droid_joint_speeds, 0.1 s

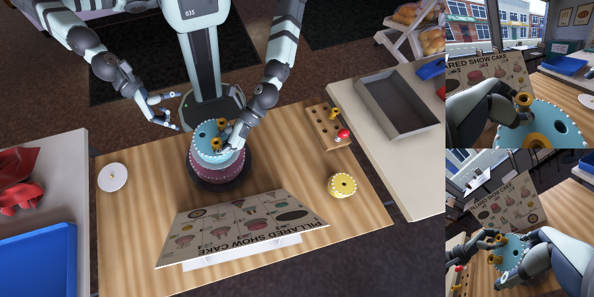R joints 138 57 43 110 24 -10 37, 554 -167 313, 17 92 -34, 74 -35 -57, 59, tips 13 -11 103, 13 86 105, 5 36 63, -9 33 56. L joints 107 7 41 61 -11 -19 2, 648 -81 230, -19 -72 -66, -96 29 -3, 16, tips 13 -18 104, 13 -58 105, 6 -36 55, -8 -35 50. Torso joints 687. Base. Camera 912 -107 799, -40 6 -91, 27 96 -5

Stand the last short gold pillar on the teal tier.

[0.00, 0.00, 0.00, 0.00, 0.00, 0.00, 0.00, 0.30, 0.000, 0.046, 0.010, 0.006, -0.037, 0.010, 0.000, 0.000, 0.000, 0.000, 0.000, 0.000, 0.01, 0.04, -0.01, 0.00, -0.02, -0.03, -0.01, 0.78, 0.000, 0.011, 0.000, 0.002, -0.014, 0.001, -0.005, -0.006, 0.018, 0.000, 0.005, 0.015, 0.000, 0.000, 0.000, 0.00]
